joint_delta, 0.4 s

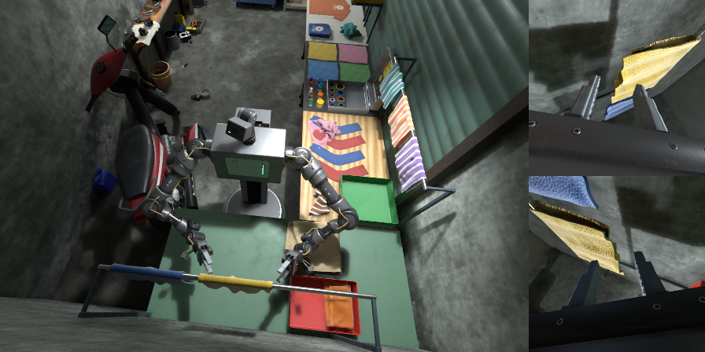R joints 58 39 -100 104 59 -2 -58, 609 -117 1086, 68 57 47, 57 0 -82, 44. L joints 65 48 -110 103 65 1 -48, 615 202 1092, 69 -55 46, -56 -1 83, 45. Torso joints 734. Base. Camera 769 122 2278, -48 -3 -88, -9 100 2

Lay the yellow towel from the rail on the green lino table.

R500457512434516561486500 L478451517434536564479500 B500500500
